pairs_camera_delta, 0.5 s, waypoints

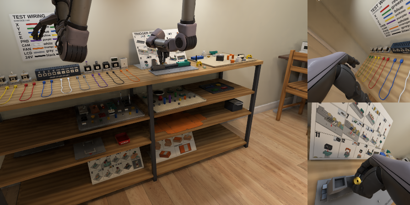R 58 -295 1498, 4 92 39, 35 -38 86, 19, tips 14 29 124, 22 63 125, 5 63 125, -11 40 61, -27 38 55. L -532 -320 1048, -21 91 35, 98 21 2, 96, tips 15 12 123, 26 -105 124, 5 -106 125, -16 -106 122, -40 -102 103. Base. Camera 1236, -5 -92 -39

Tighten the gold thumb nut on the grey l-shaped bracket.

R: position x=-1 y=-1 z=+2 rotation rx=+2.4 ry=+50.5 rz=+21.3 grip=-15 thumb thumb_x=+2 thumb_y=+7 thumb_z=-1 index index_x=+0 index_y=-3 index_z=-1 middle middle_x=+0 middle_y=-4 middle_z=-1 ring ring_x=+0 ring_y=+1 ring_z=-4 little little_x=+0 little_y=+1 little_z=-3 | L: rotation rx=-0.1 ry=+0.0 rz=-0.2 | base forward=+0 left=+0 turn_left=+0.0
